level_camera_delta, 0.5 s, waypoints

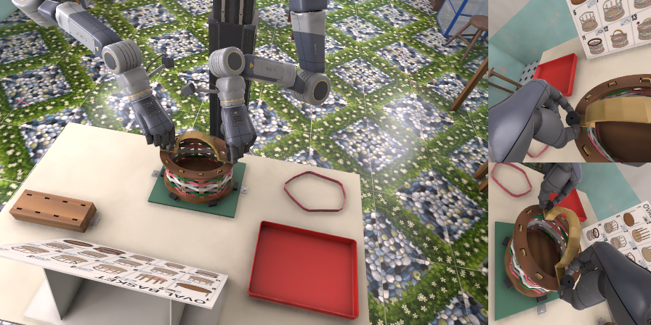R -164 662 597, 0 100 1, 65 1 -76, 8, tips 17 30 124, 16 63 125, 7 43 64, -10 42 57, -21 41 52. L 15 662 564, -1 100 0, -34 0 94, 9, tips 14 -30 124, 16 -64 125, 6 -44 66, -10 -40 59, -21 -39 53. Base. Camera 813, 6 77 63, 100 -7 0

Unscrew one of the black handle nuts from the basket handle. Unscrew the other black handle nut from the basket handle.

R499500498500556500506t500497500i500503500m500500501r501499501l500500500 L499500500500555499506t500503500i500496500m500500501r500500501l501500501 B500500500
